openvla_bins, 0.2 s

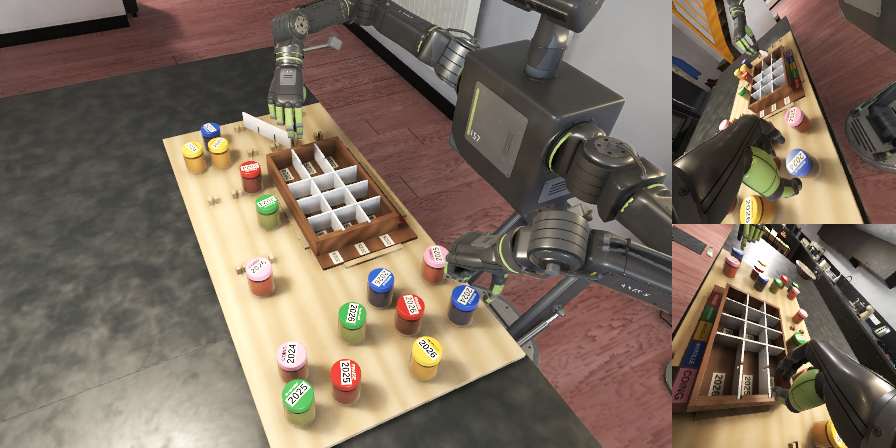R -91 -215 1123, 0 78 63, -4 63 -78, 13, tips 15 32 124, 24 61 126, 6 61 125, -10 41 66, -21 39 59. L 225 98 819, 0 72 70, 64 54 -55, 39, tips 15 -10 124, 15 -84 125, 6 -44 74, -10 -40 66, -21 -39 60. Base. Camera 759, 0 -71 -70

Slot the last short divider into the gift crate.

111 112 147 129 148 150 36 128 128 128 128 128 128 128 128 128 128 128 128 128 128 128 128 128 128 128 128 128 104 128 128 128 128 128 128 128 128 128 128 128 128 128 128 128 128 128 128
